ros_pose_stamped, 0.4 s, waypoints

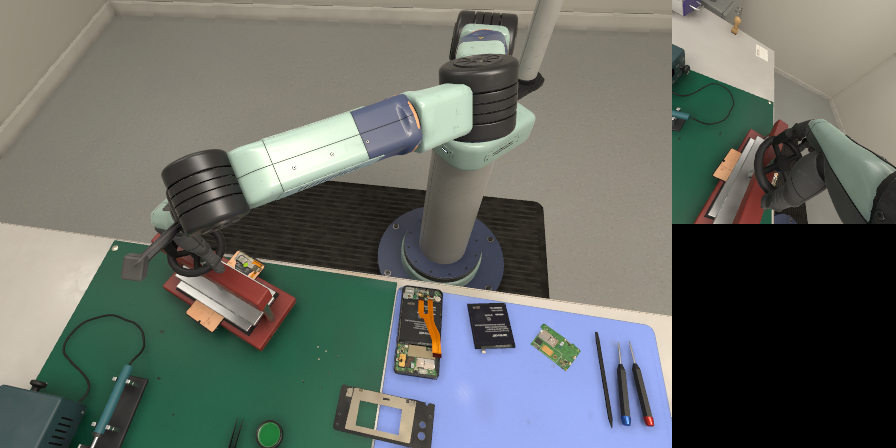R 713 100 184, 0 1 -100, 35 -94 -1, 86, tips 16 -3 125, 22 99 125, 4 98 126, -13 93 122, -28 94 107. Camera 671 524 742, -24 -50 -83, -83 55 -9
pose: {position: {x: 0.7127, y: 0.1001, z: 0.1839}, orientation: {x: -0.984, y: -0.178, z: 0.001, w: 0.005}}
gripper: {position: 0.0860}
thumb: {thumb_x: 0.0162, thumb_y: -0.0026, thumb_z: 0.1249}
index: {index_x: 0.0217, index_y: 0.0987, index_z: 0.1254}
middle: {middle_x: 0.0041, middle_y: 0.0982, middle_z: 0.1257}
ring: {ring_x: -0.0127, ring_y: 0.0929, ring_z: 0.1217}
little: {little_x: -0.0281, little_y: 0.0944, little_z: 0.1069}

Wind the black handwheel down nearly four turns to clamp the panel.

pose: {position: {x: 0.7121, y: 0.1002, z: 0.1838}, orientation: {x: -0.988, y: -0.155, z: 0.004, w: 0.001}}
gripper: {position: 0.0715}
thumb: {thumb_x: 0.0169, thumb_y: 0.0175, thumb_z: 0.1259}
index: {index_x: 0.0198, index_y: 0.0827, index_z: 0.1273}
middle: {middle_x: 0.0043, middle_y: 0.0928, middle_z: 0.1253}
ring: {ring_x: -0.0120, ring_y: 0.0918, ring_z: 0.1217}
little: {little_x: -0.0281, little_y: 0.0954, little_z: 0.1069}
